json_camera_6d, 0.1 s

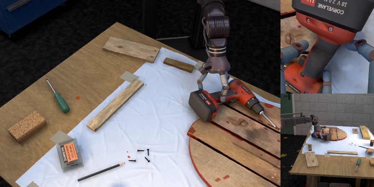R 285 0 1161, 8 92 38, -24 -35 91, 76, tips 0 -46 147, 40 23 147, -40 23 147. Camera 918, 0 -67 -75
{"arm": {"position": [0.285, 0.000, 1.161], "rotation": [-0.968, 0.163, -0.191, -0.238, -0.350, 0.906], "gripper": 0.076, "thumb": [0.000, -0.046, 0.147], "index": [0.040, 0.023, 0.147], "middle": [-0.040, 0.023, 0.147]}}

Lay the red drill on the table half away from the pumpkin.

{"arm": {"position": [0.285, 0.003, 1.164], "rotation": [-0.968, 0.163, -0.191, -0.237, -0.344, 0.909], "gripper": 0.076, "thumb": [0.000, -0.046, 0.147], "index": [0.040, 0.023, 0.147], "middle": [-0.040, 0.023, 0.147]}}
